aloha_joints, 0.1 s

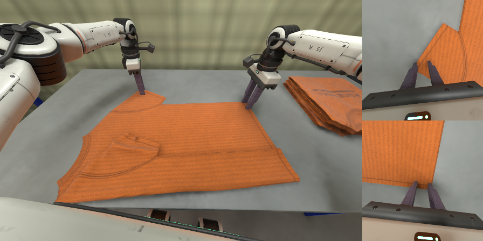R joints 101 23 -107 52 -74 86 -74, 615 -224 816, 0 0 -100, 98 19 0, 34. L joints 101 19 -120 33 -62 85 -58, 644 292 816, 1 0 -100, -93 -36 -1, 33. Torso joints 217. Base. Head 9 49. Camera 147 12 1184, 65 10 -75, 15 -99 0
[1.770, 0.336, -2.094, 0.584, -1.088, 1.482, -1.020, 0.26, 1.756, 0.399, -1.868, 0.904, -1.295, 1.501, -1.296, 0.27, 0.217, 0.000, 0.000, 0.000, 0.150, 0.850]

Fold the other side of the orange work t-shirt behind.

[1.762, 0.335, -2.094, 0.580, -1.089, 1.478, -1.022, 0.26, 1.751, 0.398, -1.869, 0.902, -1.297, 1.497, -1.296, 0.27, 0.217, 0.000, 0.000, 0.000, 0.150, 0.850]
